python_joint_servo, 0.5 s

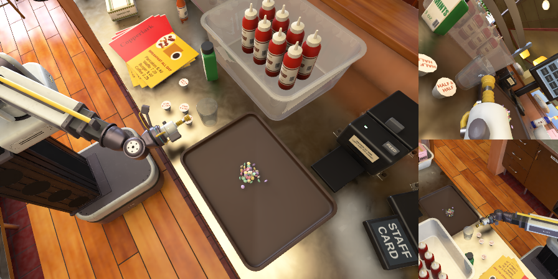R joints 57 79 23 40 102 -57 7, 530 -455 87, 100 -3 6, -7 -39 92, 40. Torso joints 602. Camera 432 -861 735, 15 42 -90, 84 -53 -11
arm.servo_j([1.001, 1.374, 0.023, 0.040, 1.773, -0.998, 0.124])
arm.gripper.move(0.040)
torso.move(0.602)

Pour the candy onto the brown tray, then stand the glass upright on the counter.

arm.servo_j([1.054, 1.453, 0.011, 0.028, 1.711, -1.036, 0.227])
